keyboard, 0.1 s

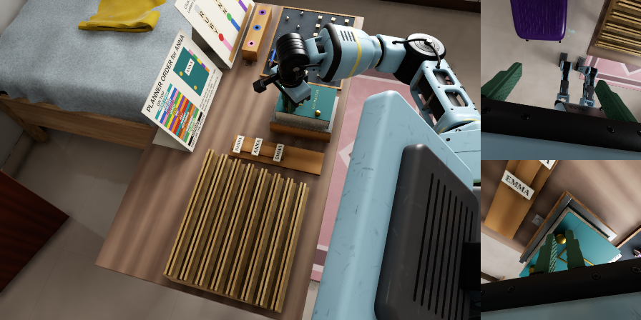R 55 923 615, -1 100 -1, -55 0 83, 15. L -34 648 -67, 0 100 0, 28 0 96, 110. Base. Camera 1036, -8 89 44, 100 9 0

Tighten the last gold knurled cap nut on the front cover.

R> e12 x3
